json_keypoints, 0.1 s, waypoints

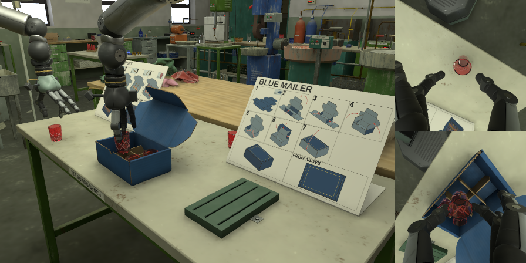R 428 -20 901, 3 2 -100, 70 71 4, 38, tips 0 -29 145, 23 78 145, 0 27 146, -23 77 145. L 374 392 889, 1 -10 -100, -41 91 -9, 60, tips 0 40 145, 23 -103 129, 0 -38 146, -23 -103 129. Base. Camera -22 -822 1220, 65 68 -33, 72 -69 -1
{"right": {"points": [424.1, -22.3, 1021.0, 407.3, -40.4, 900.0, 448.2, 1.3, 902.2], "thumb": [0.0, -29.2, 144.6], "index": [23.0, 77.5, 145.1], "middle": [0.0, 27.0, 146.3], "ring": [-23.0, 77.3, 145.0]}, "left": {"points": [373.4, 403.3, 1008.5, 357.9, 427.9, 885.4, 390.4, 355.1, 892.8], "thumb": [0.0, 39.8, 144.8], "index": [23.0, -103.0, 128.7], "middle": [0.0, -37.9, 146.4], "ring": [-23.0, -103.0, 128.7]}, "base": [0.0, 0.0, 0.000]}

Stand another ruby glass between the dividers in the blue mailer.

{"right": {"points": [424.3, -23.7, 986.2, 412.6, -36.6, 865.5, 443.7, -4.9, 867.2], "thumb": [0.0, -18.7, 141.9], "index": [23.0, 77.2, 145.2], "middle": [0.0, 13.4, 142.8], "ring": [-23.0, 77.4, 144.9]}, "left": {"points": [373.7, 402.8, 1008.3, 358.3, 428.3, 885.4, 390.4, 355.0, 892.4], "thumb": [0.0, 39.6, 144.8], "index": [23.0, -103.2, 129.1], "middle": [0.0, -38.4, 146.6], "ring": [-23.0, -102.3, 129.0]}, "base": [0.3, 0.0, 0.000]}
